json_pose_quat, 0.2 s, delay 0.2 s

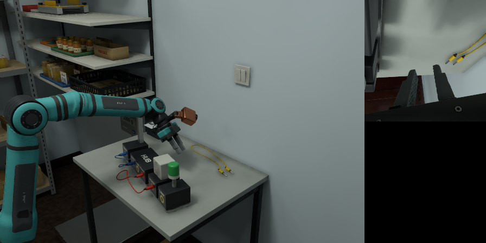R 741 -263 127, 10 -59 -80, 98 17 0, 28. Base. Camera -305 -1092 816, 73 57 -38, 61 -79 -2
{"arm": {"position": [0.741, -0.263, 0.127], "rotation": [0.241, 0.609, 0.728, -0.203], "gripper": 0.028}, "base": [0.000, 0.000, 0.000]}

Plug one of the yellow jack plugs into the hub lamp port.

{"arm": {"position": [0.846, -0.339, 0.098], "rotation": [0.238, 0.716, 0.588, -0.291]}}
